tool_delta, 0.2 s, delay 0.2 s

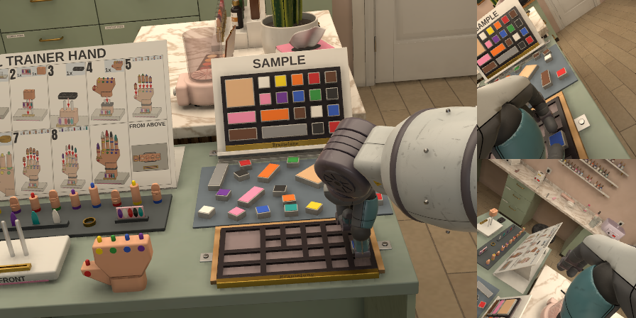R 40 162 1407, 0 100 0, -100 0 -2, 119, tips 21 -14 152, 30 130 154, 6 130 155. L 131 650 946, 1 100 0, 3 0 -100, 9, tips 24 -36 134, 27 -77 136, 9 -54 84. Camera 628, -4 45 89, 100 10 0

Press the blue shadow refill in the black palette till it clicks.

R500500500 L500500500500500500505t500502499i499494499m500500508
